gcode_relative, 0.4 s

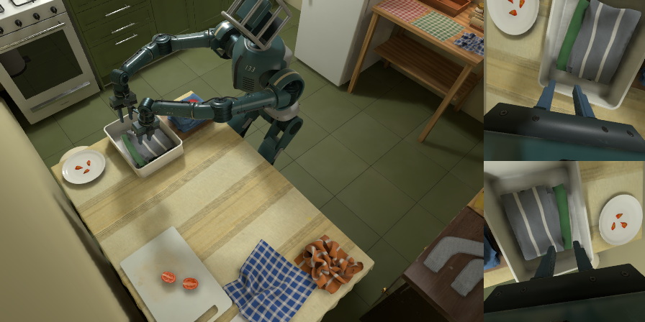R 638 -199 941, 19 17 -97, 98 7 21, 34. L 625 -34 941, 22 -13 -97, -97 -13 -21, 34. Base. Camera 843 1020 2180, -33 -47 -82, -82 57 1

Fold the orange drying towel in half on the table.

M100 (base) -4.3 38.5 1.1
